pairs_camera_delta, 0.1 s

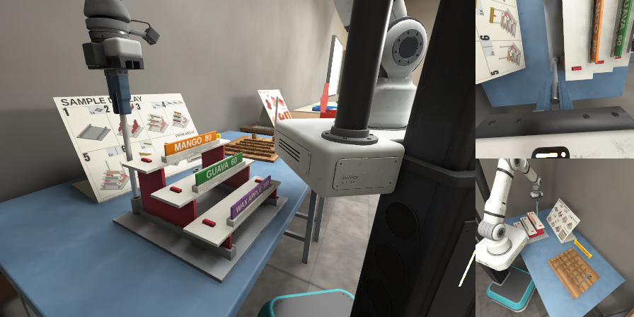R -237 -103 440, -1 95 33, 85 18 -49, 11. Base. Camera 1100, 1 -95 -32

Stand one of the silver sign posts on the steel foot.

position x=+0 y=+11 z=+4 rotation rx=+0.0 ry=+0.0 rz=+0.1 grip=-11 | base forward=+0 left=+0 turn_left=+0.0
